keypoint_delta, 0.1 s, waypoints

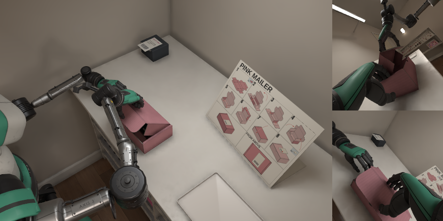R -171 859 768, 2 100 2, 52 -3 85, 60, tips 16 13 124, 21 90 126, 4 86 125, -12 85 121, -27 86 109. L -228 958 901, 60 68 -43, -54 74 40, 46, tips 15 -17 125, 21 -77 125, 4 -78 125, -12 -78 122, -27 -80 109. Base. Camera 1820, -2 75 66, 100 2 0

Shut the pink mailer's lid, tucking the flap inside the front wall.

R506498508494493488489505480t500503500i500496500m500497500r500497500l500498500 L502508498501494496488517508t500500500i500501500m501517496r500500500l500500500 B500500500
